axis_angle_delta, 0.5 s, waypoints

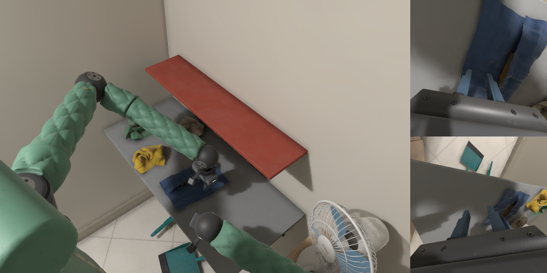R 527 123 116, 23 43 -87, -54 81 25, 40. L 647 316 52, -1 13 -99, -6 99 13, 32. Base. Camera 208 -330 1164, 39 57 -72, 82 -57 0

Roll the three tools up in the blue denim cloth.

right position: 0.0 0.0 0.0
left position: 0.1 -0.8 -0.5; rotation: -1.00 -0.08 -0.01 7.1
base: 0.0 0.0 0.0
